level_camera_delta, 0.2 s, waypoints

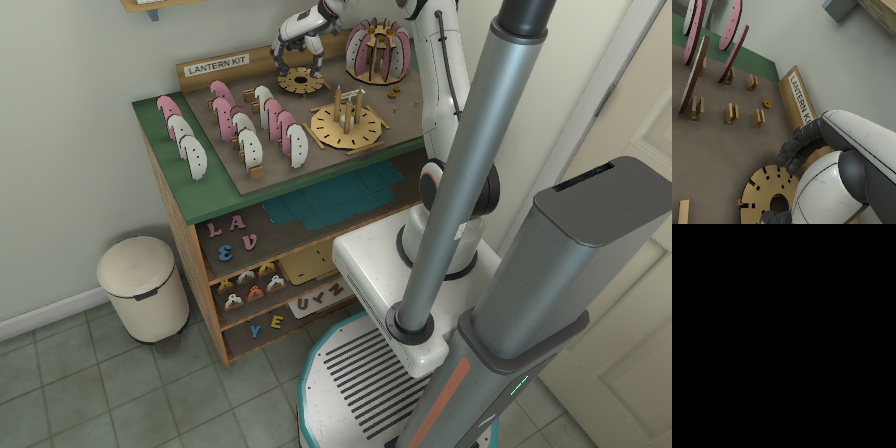R -60 750 1247, 2 99 10, -99 0 16, 62, tips 21 25 177, 33 108 178, 9 109 178, -14 57 94, -30 55 85. Base. Camera 1699, 5 75 65, 100 -7 0

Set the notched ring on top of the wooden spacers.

R465525541505501500501t500500500i500500500m500500500r500500500l500500500 B500500500
